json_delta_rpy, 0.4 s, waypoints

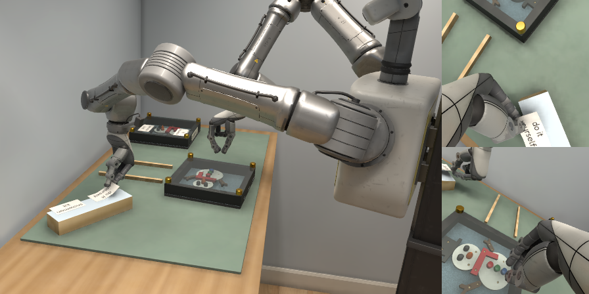R 540 -97 120, 0 0 -100, 99 11 0, 5, tips 17 40 134, 25 61 135, 7 62 136, -11 43 72. L 716 220 68, 0 71 -71, -1 71 71, 0, tips 17 -43 134, 18 -56 135, 7 -48 68, -11 -47 60. Base. Camera -94 1113 635, 43 -83 -35, -87 -48 6

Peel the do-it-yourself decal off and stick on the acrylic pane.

{"right": {"position": {"x": 0.1, "y": -0.3, "z": -0.1}, "rotation": {"roll": -0.1, "pitch": 0.0, "yaw": 0.1}, "thumb": {"thumb_x": 0.4, "thumb_y": 0.0, "thumb_z": 0.0}, "index": {"index_x": 0.3, "index_y": -0.9, "index_z": -0.6}, "middle": {"middle_x": -0.3, "middle_y": -0.1, "middle_z": 0.1}, "ring": {"ring_x": 0.0, "ring_y": 0.0, "ring_z": 0.1}}, "left": {"position": {"x": 0.8, "y": 3.8, "z": 13.6}, "thumb": {"thumb_x": 0.6, "thumb_y": -8.9, "thumb_z": -2.8}, "index": {"index_x": 1.2, "index_y": 4.9, "index_z": -2.2}, "middle": {"middle_x": 0.0, "middle_y": 0.1, "middle_z": -0.3}, "ring": {"ring_x": 0.0, "ring_y": 0.5, "ring_z": 0.0}}, "base": {"forward": 0.1, "left": -0.3, "turn_left": 0.0}}
